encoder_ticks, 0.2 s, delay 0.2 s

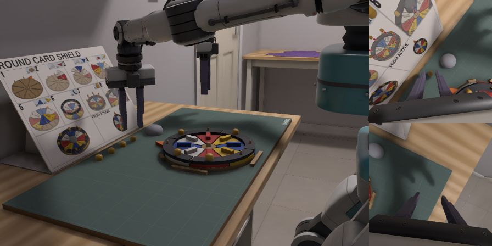R joints 94 43 -107 79 -84 78 19, 540 -291 104, -1 0 -100, 27 -96 0, 71. L joints 78 3 -83 39 -102 78 -8, 628 54 62, 8 -9 -99, -70 -72 0, 33. Torso joints 309. Base. Camera 66 874 359, 42 -86 -29, -90 -43 -2
3123,2542,835,2947,1092,2932,2261,71,2934,2081,1106,2496,892,2935,1957,33,309,0,0,2048

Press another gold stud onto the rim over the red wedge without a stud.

3123,2542,835,2947,1092,2932,2261,71,2931,2083,1104,2500,890,2931,1959,33,309,0,0,2048
